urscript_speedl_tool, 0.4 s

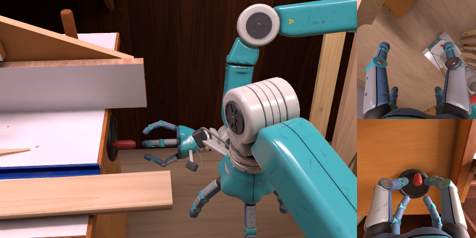R -78 663 619, -100 2 -5, -5 -65 75, 47, tips 0 -31 123, 30 0 123, 0 30 123, -30 0 123. L 98 493 317, 0 100 0, -5 0 100, 126, tips 0 73 123, 73 0 123, 0 -73 123, -73 0 123. Camera 1423, 0 68 73, 100 0 0

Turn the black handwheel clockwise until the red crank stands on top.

speedl(in_tool([0.009, 0.007, 0.039, 0.00, 0.00, 0.00]), a=5) # right
rq_move(169) # right
set_thumb([0.000, 0.010, 0.000]) # right
set_index([-0.011, 0.000, 0.000]) # right
set_middle([0.000, -0.011, 0.000]) # right
set_ring([0.011, 0.000, 0.000]) # right
speedl(in_tool([0.000, 0.000, 0.000, 0.00, 0.00, 0.00]), a=5) # left
rq_move(0) # left
set_thumb([0.000, 0.000, 0.000]) # left
set_index([0.000, 0.000, 0.000]) # left
set_middle([0.000, 0.000, 0.000]) # left
set_ring([0.000, 0.000, 0.000]) # left
